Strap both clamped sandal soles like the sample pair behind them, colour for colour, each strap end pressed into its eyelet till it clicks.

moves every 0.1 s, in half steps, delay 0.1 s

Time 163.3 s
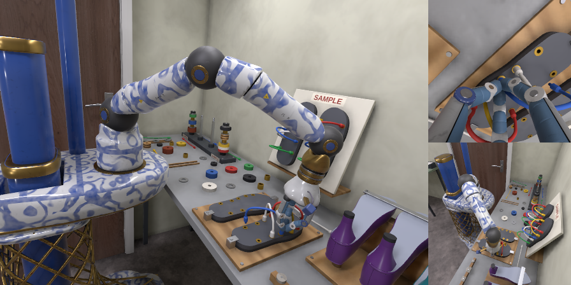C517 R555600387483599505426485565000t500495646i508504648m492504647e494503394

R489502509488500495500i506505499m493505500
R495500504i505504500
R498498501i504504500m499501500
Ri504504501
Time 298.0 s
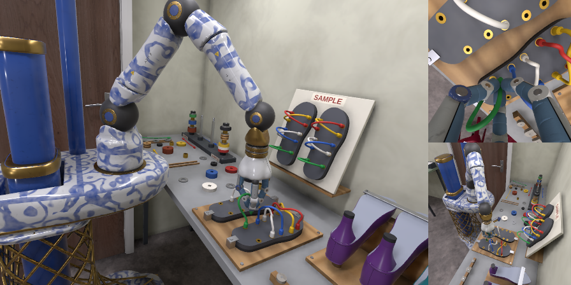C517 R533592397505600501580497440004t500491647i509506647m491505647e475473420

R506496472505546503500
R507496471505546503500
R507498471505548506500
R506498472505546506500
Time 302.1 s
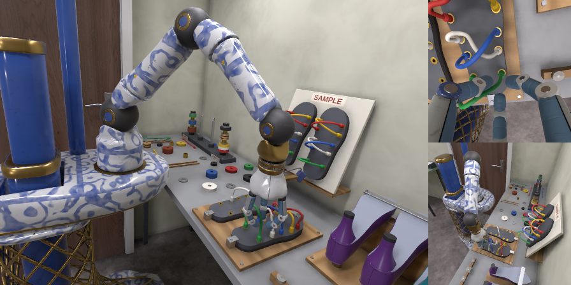C517 R537591380505599512483513402021t500481647i516509647m484509647e483480414

hold
hold
hold
R496476511499496498500t500505500i496498500m504498500
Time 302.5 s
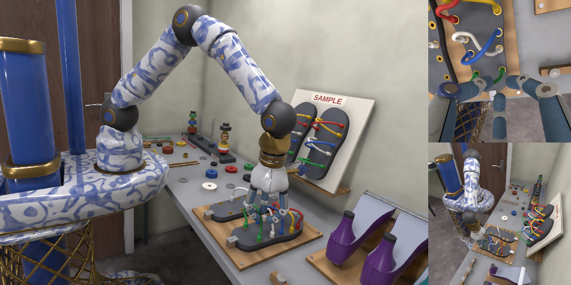C517 R537588380505599512483513402021t500481647i516509647m484509646e482479415

R493454523497490497500
R489448543496476495500t500505500i496497500m504498500
R486456555493462495500t500505500i495497500m504497500
R485464564491454492500t500505500i495497500m504497500
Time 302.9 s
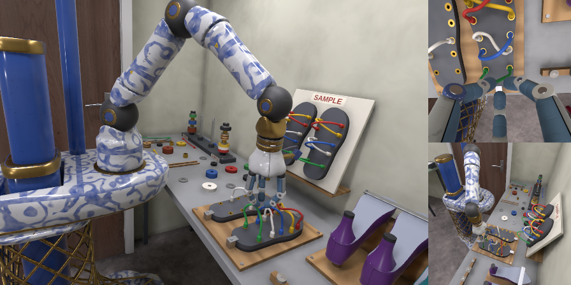C517 R535580386506599510494511401012t500487647i512507647m488507647e476474418

R483468571491452492500t500505500i495497500m504497500
R478474575489452493500t500505500i495497500m505497500
R480478576491454495500t500505500i495497500m505498500
R479480582491454495500t500502499i498499499m502499499
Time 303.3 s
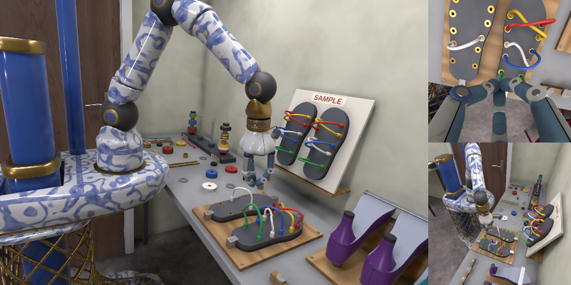C517 R532574401509599505529502404001t500492647i507504647m492504647e465467425

R479482585491454495500t500506497i493496496m506497496
R477484589489452496500m506496496
R476486594489452496500m506496497
R476488597489454496500
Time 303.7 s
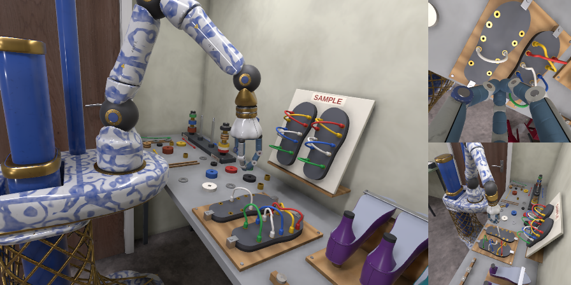C517 R527570419512599501559494420000t500493647i506504647m493504647e454463430

R474490601487454497500
R472492605487454497500
R472492608489454499500
R472494608489456499500
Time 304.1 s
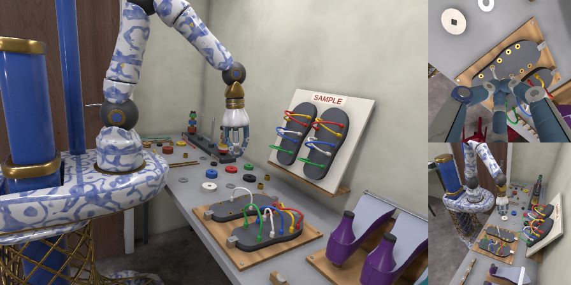C517 R522568440515599496582485444000t500493647i506504647m493504647e446460434

R472496611489458499500
R471498609490460500500
R471498609490462500500
R472498611490466500500m506497497
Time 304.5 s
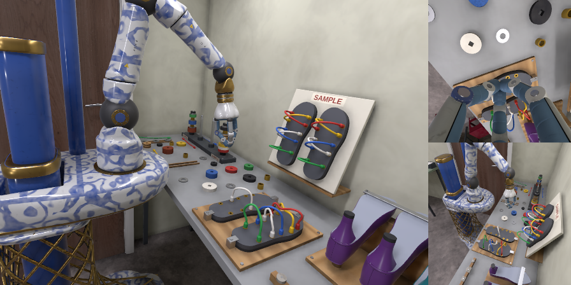C517 R516567462517598493594481473000t500493647i506504647m493504647e444460438

R472498611490468500500t500505498
R472498611491470502500i494497497
R471500609493474501500
R473500602496480501500
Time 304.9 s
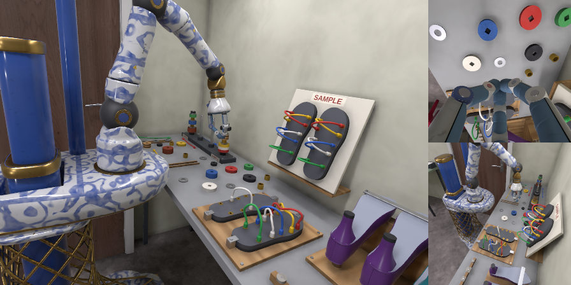C517 R510567485519598489598480496000t500493647i506504647m493504647e447462445

R475500593497486500500
R481500578498492501500
R484500560m505497497
R491500536t500504498
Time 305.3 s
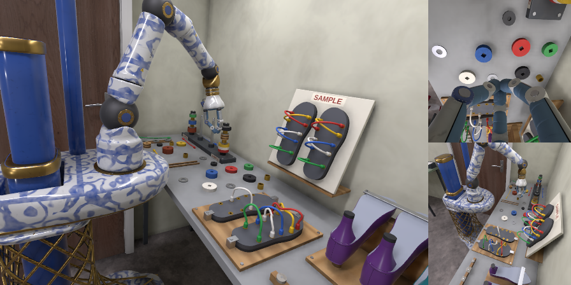C517 R506567503520597488598481506000t500494647i506504647m493504647e452465453

hold
hold
hold
hold
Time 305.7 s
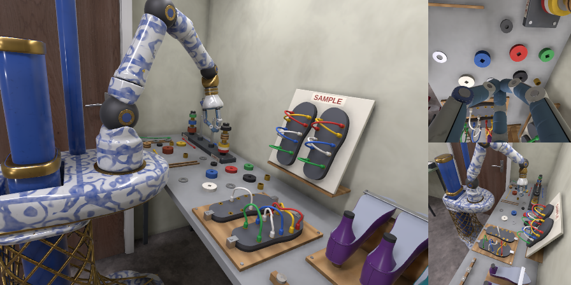C517 R505567506520597488598481506000t500493647i506504647m493504647e453466456

hold
B500503500
B500510500
B501518500
B501525500
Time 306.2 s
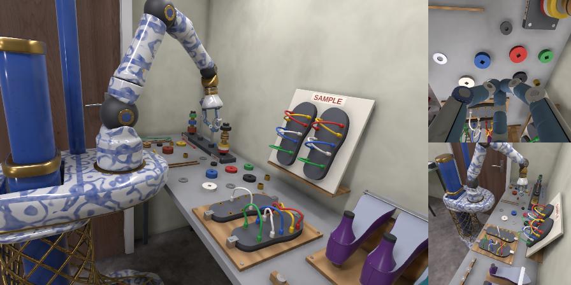C517 R504567508519597488598481506000t500493647i506504647m493504647e452466457

Ri495497497 B501531500
B501537500
B501542500
B502547500
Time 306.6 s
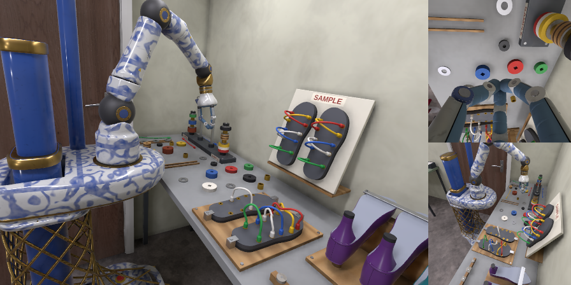C517 R497567520519597488598481506000t500493647i507504647m493504647e446466467

Rt500503497 B502549500
B502552500
B501553500
Rt500504498 B502554500
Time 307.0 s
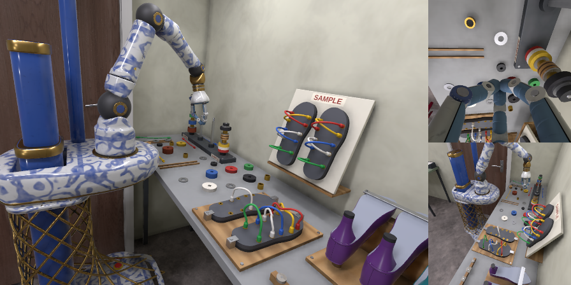C517 R488567539519597488598481506000t500493646i506504647m493504647e436466485

Ri495498497 B502553500
B502551500
B501548500
B501544500
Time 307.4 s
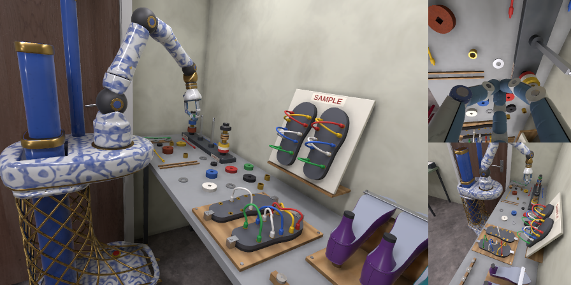C517 R477567558520597488598481506000t500493646i506504647m493504647e426466505

B501540500
B501534500
B501528500
B501520500
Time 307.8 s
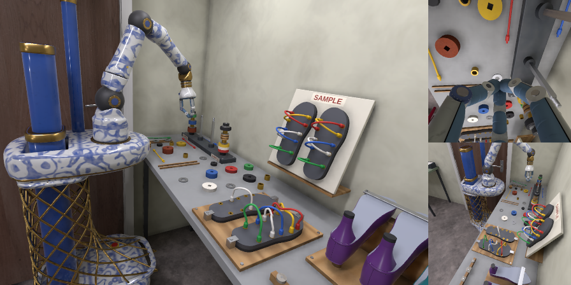C517 R470567572520597488598481506000t500493646i507504647m493504647e418466520

B501513500
hold
hold
hold
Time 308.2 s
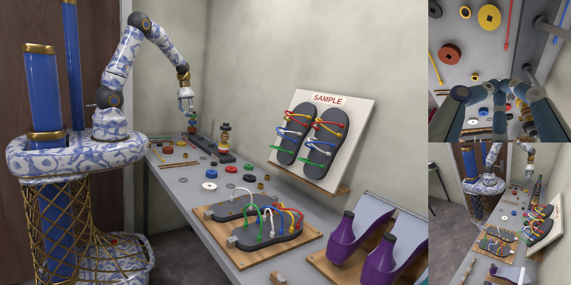C517 R468567576520597488598481506000t500493646i507504647m493504647e415466525

hold
hold
R515482516
R533464535
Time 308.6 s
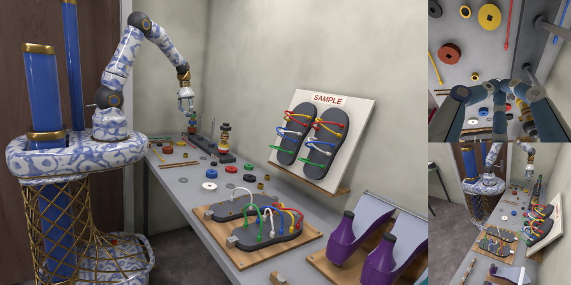C517 R468567576520597488598481506000t500493646i507504647m493504647e415466525

R549454553
R558456561
R566458568
R569464572
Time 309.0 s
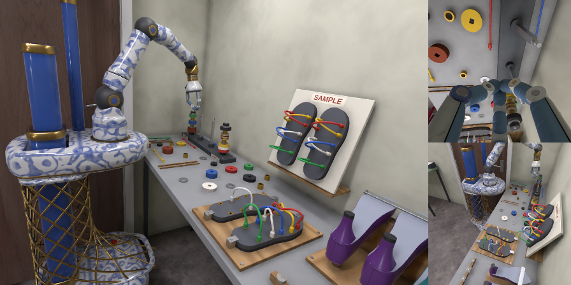C517 R479557587519597488598481506000t500493646i507504647m493504647e421470530

R571474574
R571486574
R567500569500500497500
R561516562
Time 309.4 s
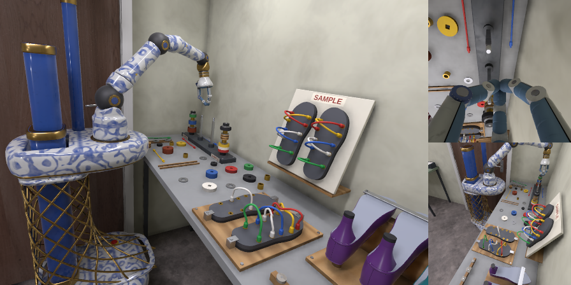C517 R493552602519597488598482505000t500493646i507504647m493504647e432482543

R546530540
R530538524
R514526511
R505510503
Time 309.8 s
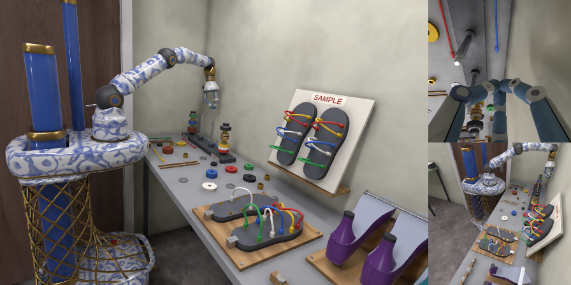C517 R501558610519597488598481505000t500493646i507504647m493504647e439497553

hold
hold
R500522500
R501546502
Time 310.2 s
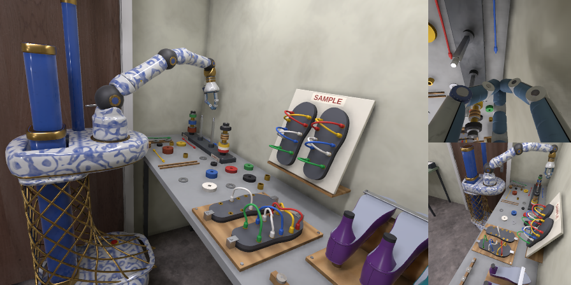C517 R502559610520597488598481505000t500493646i507504647m493504647e440497553

R503568500
R504576499
R506582498
R507584496
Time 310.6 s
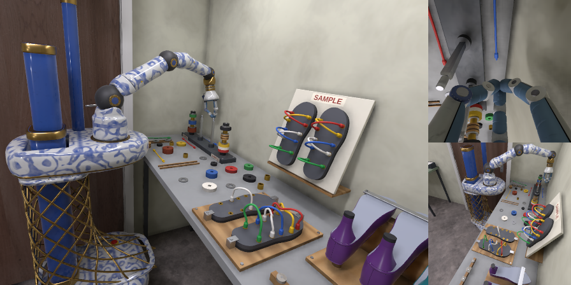C517 R502573610520597488598481505000t500493646i507504647m493504647e441499554

R507584496
R506582495
R506576495502500499500
R506568495
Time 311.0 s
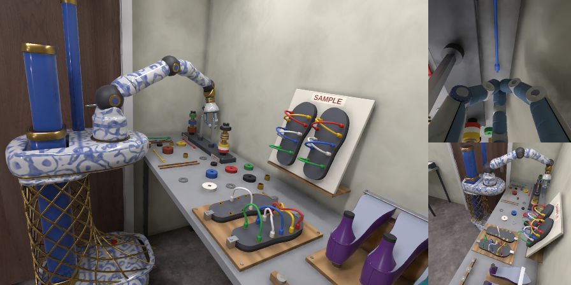C517 R504591609520597488598481505000t500493646i507504647m493504647e443505556

R507556496
R505546496
R503524497
hold
